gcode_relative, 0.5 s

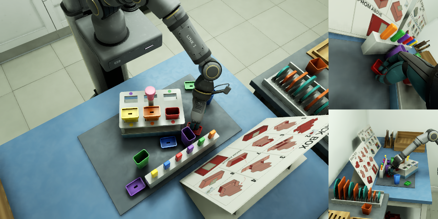R 579 59 28, 0 0 -100, 56 -83 0, 12, tips 12 27 104, 18 52 105, 4 52 105. Base. Camera 817 -258 785, -40 29 -87, 56 83 2

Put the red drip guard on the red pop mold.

G91 G1 X0.1 Y-0.4 Z-0.3 A0.0 B0.0 C0.0 S0.0
M100 (thumb) 0.1 4.5 -0.3
M100 (index) 0.0 -7.1 0.2
M100 (middle) 0.0 -7.5 0.1
